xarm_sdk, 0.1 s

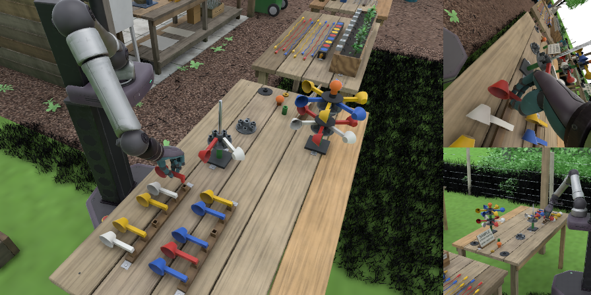R 382 -292 78, 20 -7 -98, 27 96 -1, 7, tips 15 35 124, 23 57 125, 6 57 125, -10 40 61, -20 39 55. Base. Camera 689 -953 827, -15 73 -66, 97 22 2
arm.set_servo_cartesian([382.0, -291.6, 78.0, -179.4, 11.9, 164.3])
arm.set_gripper_position(60)
arm.move_thumb(15.0, 35.3, 123.7)
arm.move_index(23.4, 56.9, 125.1)
arm.move_middle(6.1, 57.2, 124.5)
arm.move_ring(-9.5, 40.0, 60.7)
arm.move_little(-20.5, 38.9, 54.6)
base.move(0.0, 0.0, 0.0)

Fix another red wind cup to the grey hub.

arm.set_servo_cartesian([393.5, -289.9, 117.5, -179.4, 11.9, 156.2])
arm.set_gripper_position(0)
arm.move_thumb(16.9, 52.9, 116.9)
arm.move_index(21.5, 47.6, 121.7)
arm.move_middle(5.6, 49.1, 120.4)
arm.move_ring(-9.6, 40.1, 58.4)
arm.move_little(-20.5, 38.9, 52.8)
base.move(-0.1, 0.1, 0.0)
